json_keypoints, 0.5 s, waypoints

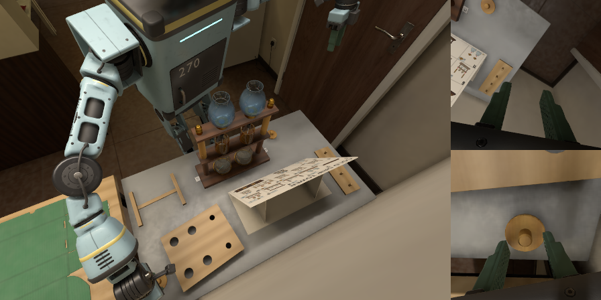R 459 -590 762, 0 -1 -100, 100 -10 0, 44. L 400 386 1160, 18 0 -98, 0 100 0, 38. Base. Camera 612 -408 1604, -36 37 -86, 72 69 0
{"right": {"points": [459.5, -589.6, 882.2, 427.5, -587.1, 762.2, 491.0, -593.5, 762.1]}, "left": {"points": [378.4, 385.6, 1278.1, 400.1, 414.8, 1160.1, 399.9, 356.8, 1160.0]}, "base": [0.0, 0.0, 0.000]}

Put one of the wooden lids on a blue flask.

{"right": {"points": [458.5, -589.7, 868.2, 446.6, -589.3, 748.2, 470.2, -591.7, 748.2]}, "left": {"points": [378.7, 385.5, 1278.1, 400.3, 414.7, 1160.1, 400.2, 356.7, 1160.0]}, "base": [0.0, -0.1, 0.000]}
